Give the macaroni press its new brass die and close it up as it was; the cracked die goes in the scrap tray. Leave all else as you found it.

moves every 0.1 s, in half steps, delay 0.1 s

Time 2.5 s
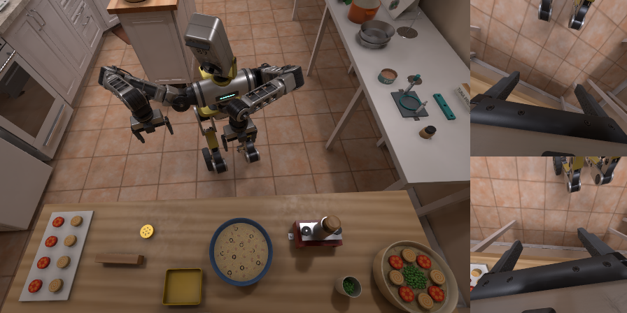C560 R410688379500600500594500534110e364654430 L495698372500600500594500533110e547654420

hold
R500496500 L500496500
R500482500e500484500 L500482500e500484500
R500466500e500466500 L500466500e500466500
R500454500e500456500 L500454500e498456501
R500450500e503454501 L500450500e498456501
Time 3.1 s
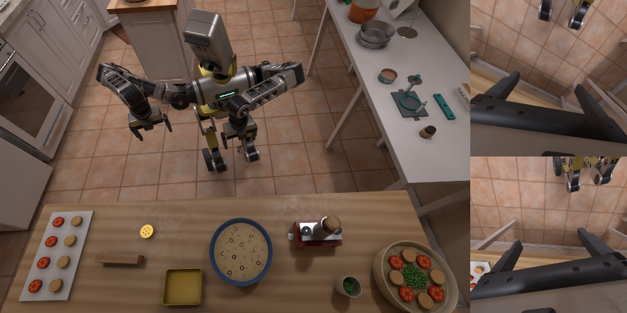C560 R410683379500600500594500534110e364651430 L495692372500600500594500533110e547651420

R500454500e503456501 L500452500e498458501
R500460500e500460500 L500460500e500460500
R500462500e499462498 L500464500e500460500
R500462500e500460500 L500462500e500460500
R500462500e500460500 L500460500e500460500
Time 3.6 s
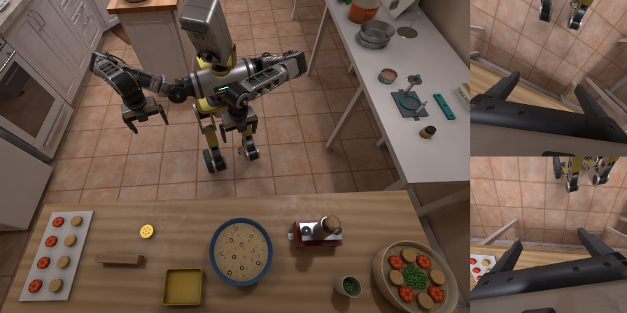C560 R410671379500600500594500534110e365639430 L495680372500600500594500533110e547639420

R500466500e497462499 L500466500e502462499
R500478500e495470498 L500478500e504468498
hold
hold
hold
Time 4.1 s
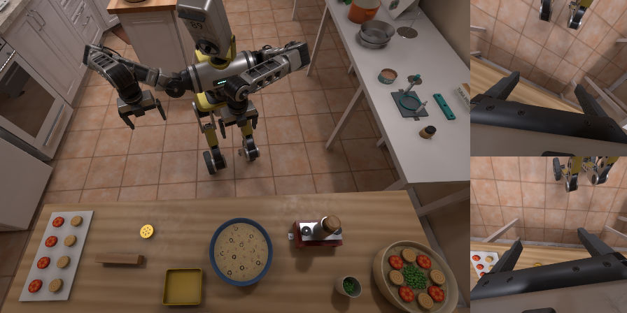C560 R410665379500600500594500534110e364631430 L495674372500600500594500533110e547631420

hold
hold
R500498500500500500460 L503496481490504502460
R500498500500500500460 L509490458477508507460
R500500500500500500460 L521478424459512510460
R500500500500500500468 L533462396442518511475
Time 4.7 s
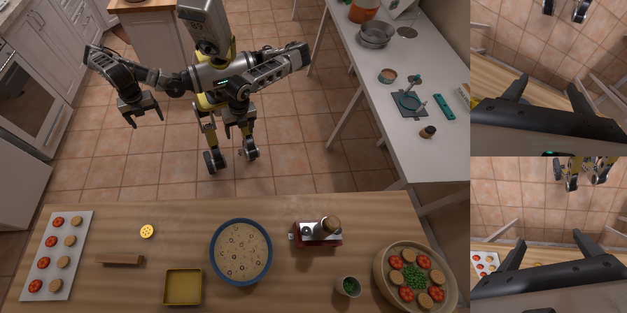C560 R410664379500600500594500534077e364631430 L496673367498600492595505530070e549631421

L544438380427526506500e549500525
L551416377418530501500e553500530
L559394390413530493500e556504531
L563382405411530484500e559510532
L562370429412530475500e556510536
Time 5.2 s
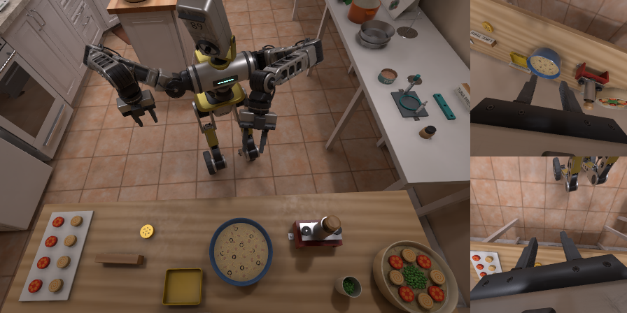C560 R410665379500600500594500534045e364631430 L508655337485573434598517498045e562632427

L560364452414530468500e553512535
L557362477415528461500e552514537
L554366500415524457500e550516538
L545374525417520450500
L537386543419518445500
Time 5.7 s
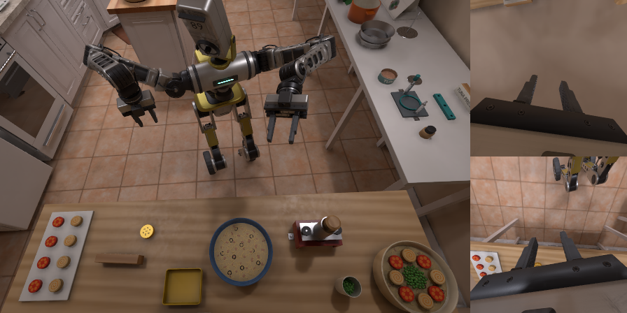C560 R410665379500600500594500534045e364631430 L524619326475510404592472473045e576635436

L529402561420518442500
L520420576422516437500
L510442589425512433500
L503462596427510433500
L500490600430510429500
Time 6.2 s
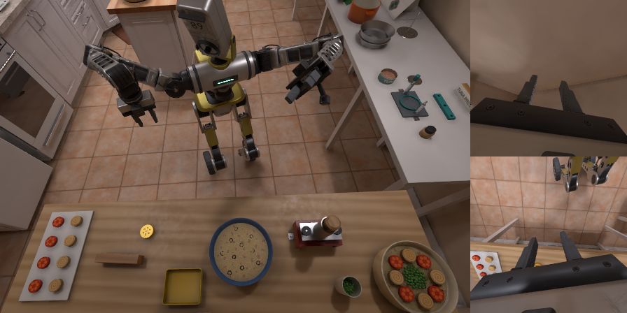C560 R410665379500600500594500534045e364631430 L531594344451464421555416504045e588642447

L499514602431510427500
L496538601435512425500
L499560598441512425500
L504584594445512423500e519520553
L513600590449512422500e516518556
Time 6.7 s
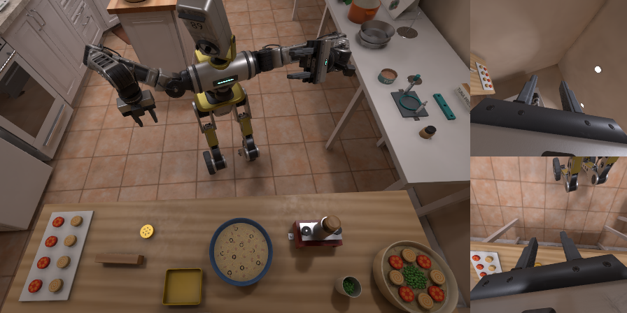C560 R410665379500600500594500534045e364631430 L531600372419469451496418558045e596649460

L523616583453516422500e515522552
L536628578459518422500e512526551
L551638576467518420500e510528552
L565640575474520420500e508528551
L579640578481522421500
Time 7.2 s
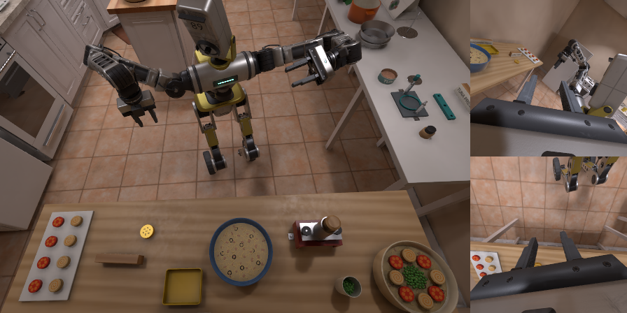C560 R410665379500600500594500534045e364631430 L539633394407518467463467587045e600656476

L590636578489522425500
L595620578496522432500
L589600574504520442500
L567570557506514456500
L543542536506510472500
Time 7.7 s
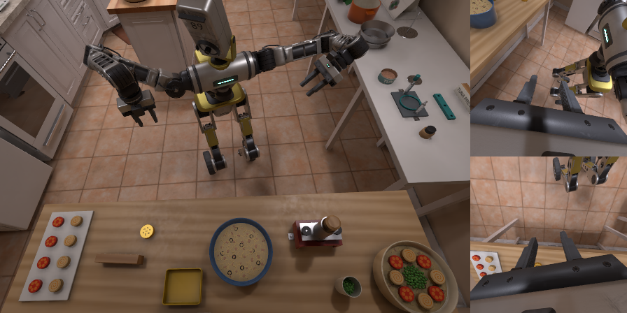C560 R410664379500600500594500534045e364631430 L563667415432570480471499596045e601665488

L522520517
L507506506
hold
hold
hold
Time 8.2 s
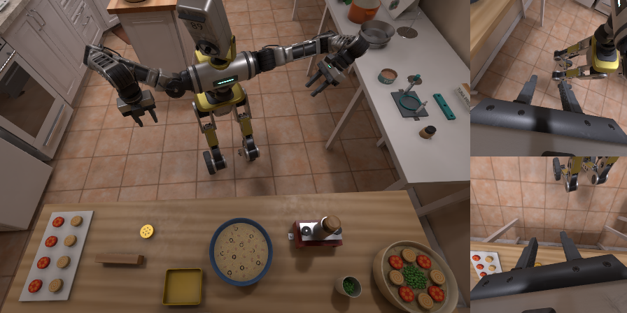C560 R410665379500600500594500534045e364631430 L569673421440579485475500597045e600667490

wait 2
R499502498499504498500
R499504498500510494500
R497508497498514490500
R495512493498520486500
R496514491499526481500
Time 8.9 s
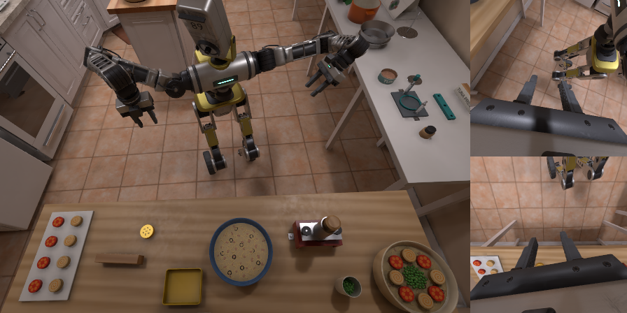C560 R409666378506600499597495526045e362633431 L568672421440578485475500597045e600667490

R500516489500532478500e473544498
R505520487500536474500e470554495
R511522485503538471500e471560492
R517522482507540469500e474564485
R527524480510542466500e478568479
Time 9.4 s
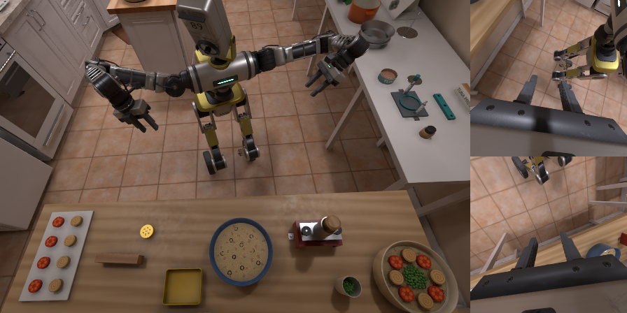C560 R411671375528596495596471493045e355646430 L568672421440578485475500597045e600667490

R539522480513540464500e482572473
R550518480518538465500e490570461
R563514481524536464500e497570451
R576508484527532465500e504566442
R586500489530528468500e515558436
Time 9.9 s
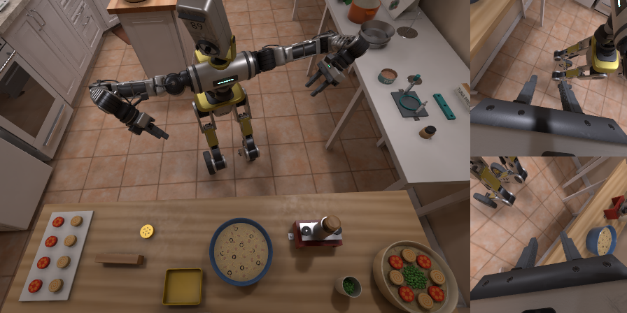C560 R424676369557582495572448454045e351665421 L568673421440578485475500597045e600667490

R597492495532524472500e525546429
R605488503533522476500
R609482512536518481500
R609478524536514487500e553510418
R608476536534512493500e539458447 Le499504498
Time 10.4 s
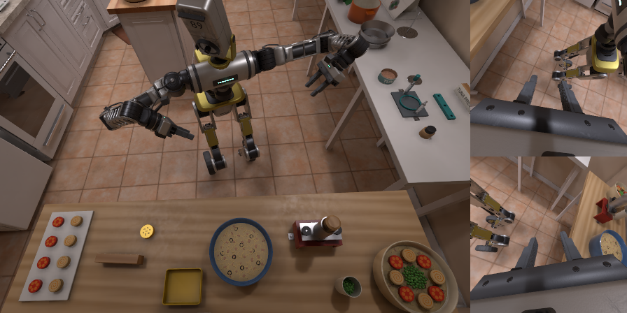C560 R452673370573568505549453426045e361680398 L568673420440579485475500597045e600667491

R605474546533512497500e544452450
R601480552531512502500e557456444
R592488555527510508500e559458448
R580492558523510510500e557452459
R568496556521512513500e554444469
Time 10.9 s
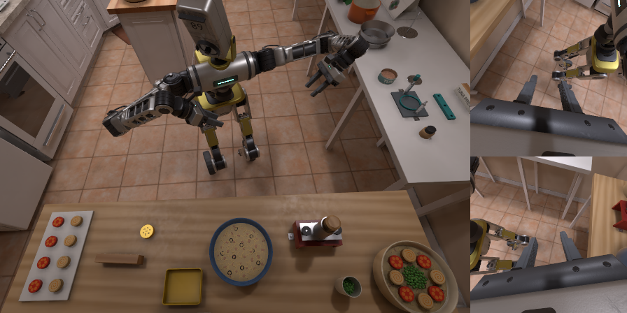C560 R479668383572567517541477412045e376669382 L568673420440578485475500597045e600667490

R559502554517512515500e551444477
R551508550514512514500e548448485
R542512544511514515500e541452490
R532512537508514514500e537454496
R525512531506512510500e530460501
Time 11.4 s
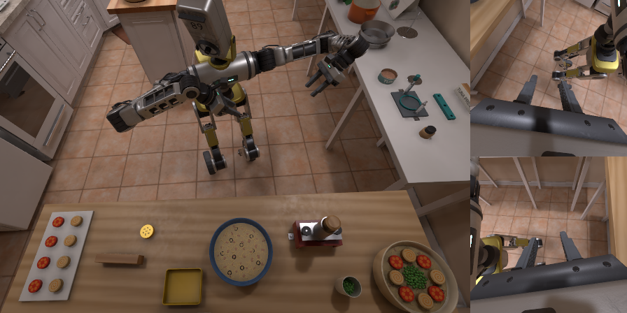C560 R493670397564575518532495405045e390654376 L568672421440578485475500597045e600667490

R519512525504510509500e524468501
R514510518503508507500e520474502
R509506511502506506500e514482503
R504504505e507490501
hold
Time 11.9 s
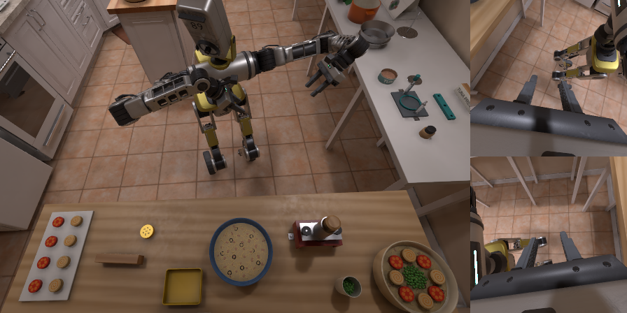C560 R497672402560579515525500403045e396646377 L568673421440578485475500597045e600667490

hold
hold
hold
B503500506
B512500520
R502500499 B523501538
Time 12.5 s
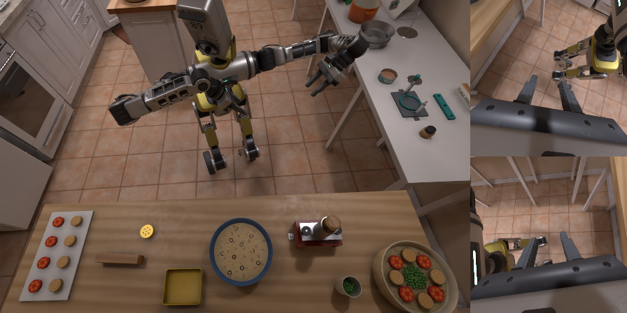C560 R498672402560579515525500403045e397646376 L569672421440578484475500597045e600667491

B532502552
B535502558
L502500501 B533501556
B527501546
B517501529
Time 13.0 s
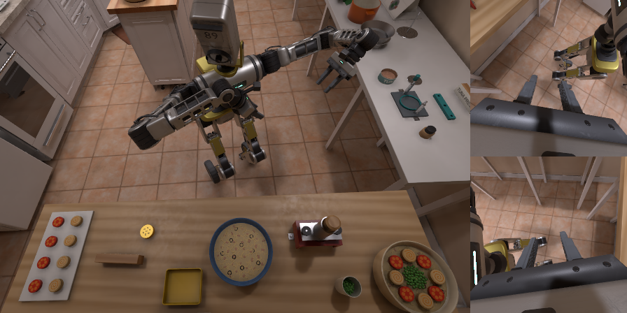C560 R517673394556579526543500410045e422645349 L583673425444578474457500590045e601667500

L498500500 B508500511
L496498501 B509500500
B521500498
B537500499
B549500500
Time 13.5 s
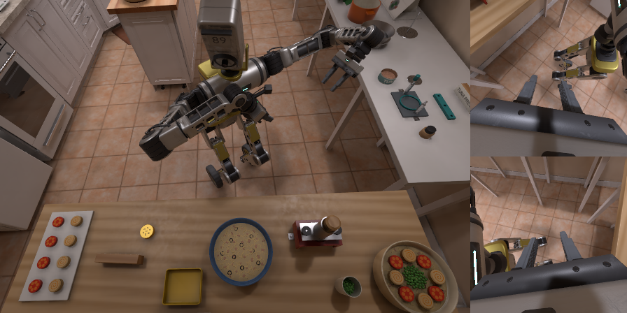C560 R524672389555579529547500412045e433645339 L588672424446578470453500588045e603667499

B556500500
B560500500
B560500500
B555500500
B547500500
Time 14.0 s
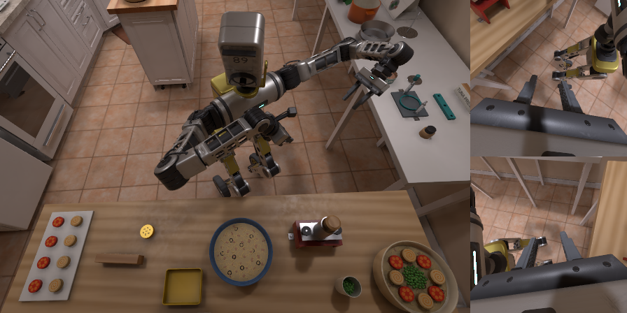C560 R541672363554579529547500412045e449645314 L606672398445578471453500588045e620667473

B536500500
R498500502 B523500500
B509500499
B502500491
B501500477
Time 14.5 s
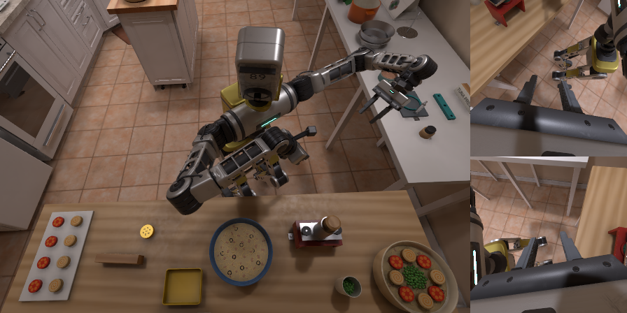C560 R551673348554579529547500412045e458646300 L615673383445578471453500588045e629667459

L499500496 B504500462
R499500496 B507500449
B508499439
B509499432
B509499430
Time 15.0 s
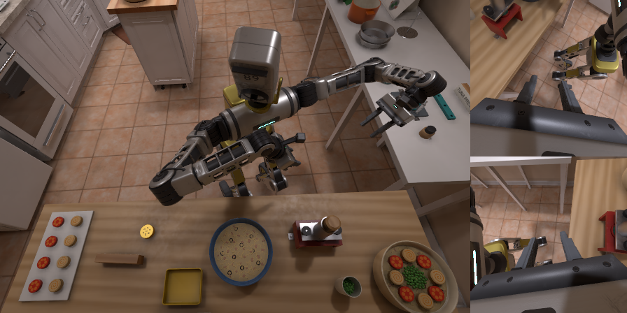C560 R542672341558579520533500406045e443646307 L611672365441578480467500594045e637667437

L499500498 B509500432
B508500438
B507500448
L501500502 B505500461
B503500476
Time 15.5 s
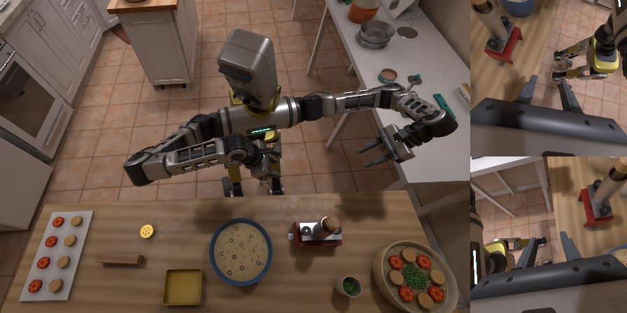C560 R526672331562579506509500400045e422646321 L599672337438578495491500600045e642667401

R501500502 L502500503 B501500491
hold
hold
hold
hold
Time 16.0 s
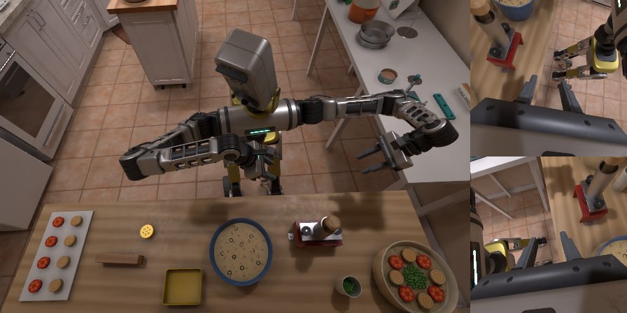C560 R523672329562579503505500400045e419646324 L597672333438578497495500600045e642667395

E503501
E521506
E551514
E584524
E609531
E619534
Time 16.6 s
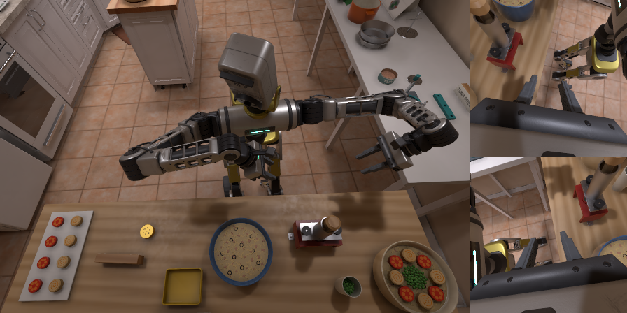C560 R523672329562579503505500400045e419646324 L597672333438578497495500600045e642667395

E611531
E585524
E550514
hold
hold
